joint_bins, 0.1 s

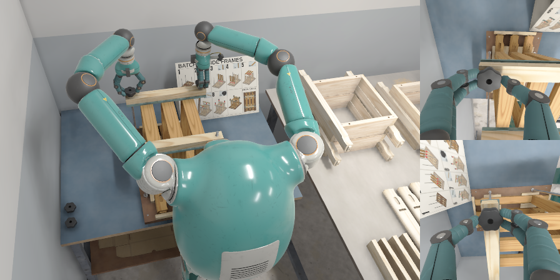R joints 114 32 -84 64 111 -92 -125, 521 -19 379, 0 1 -100, -100 0 0, 35, tips 0 -27 145, 12 25 146, -12 26 147. L joints 122 64 -111 80 122 -81 121, 519 267 376, 0 0 -100, -2 -100 0, 36, tips 0 27 145, 12 -26 146, -12 -26 146. Torso joints 486. Base. Camera -586 288 1360, 62 -21 -76, -24 -97 7

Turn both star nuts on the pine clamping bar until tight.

129 128 125 129 130 130 175 42 128 128 128 128 128 128 128 128 128 123 129 137 128 123 124 83 42 128 128 128 128 128 128 128 128 128 128 128 128 128
